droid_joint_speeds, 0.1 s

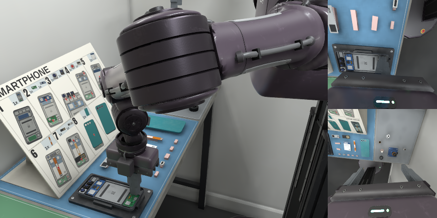R joints 1 141 26 122 -74 54 142, 363 -276 379, 0 0 -100, 0 -100 0, 110. L joints 98 50 -122 115 -63 -6 50, 396 216 31, 0 0 -100, -98 20 0, 0. Torso joints 708. Base. Camera 234 730 548, 15 -86 -48, -99 -17 -1

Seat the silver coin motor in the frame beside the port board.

[0.00, 0.00, 0.00, 0.00, 0.00, 0.00, 0.00, 0.00, 0.00, 0.00, 0.00, 0.00, 0.00, 0.00, 0.00, 1.00, 0.000, 0.000, 0.000, 0.00]
